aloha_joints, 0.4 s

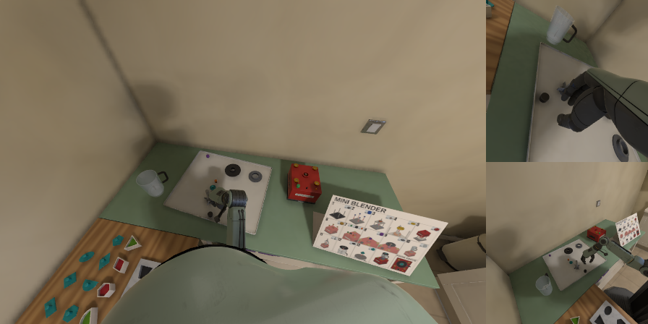R joints 28 -4 116 25 -84 -41, 494 -109 87, 1 -1 -100, 96 27 0, 32, tips 19 30 148, 31 82 150, 8 81 150, -14 48 80. Torso joints 767. Base. Head -29 49. Camera 98 -37 893, 57 -31 -76, -48 -88 0
[0.491, -0.071, 2.028, 0.432, -1.463, -0.707, 0.28, 0.019, 0.030, 0.148, 0.031, 0.082, 0.150, 0.008, 0.081, 0.150, -0.014, 0.048, 0.080, 0.767, 0.000, 0.000, 0.000, -0.499, 0.861]

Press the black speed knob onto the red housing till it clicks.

[0.391, -0.035, 1.929, 0.501, -1.475, -0.858, 0.28, 0.019, 0.031, 0.148, 0.031, 0.082, 0.150, 0.008, 0.082, 0.150, -0.014, 0.048, 0.080, 0.767, 0.000, 0.000, 0.000, -0.499, 0.861]
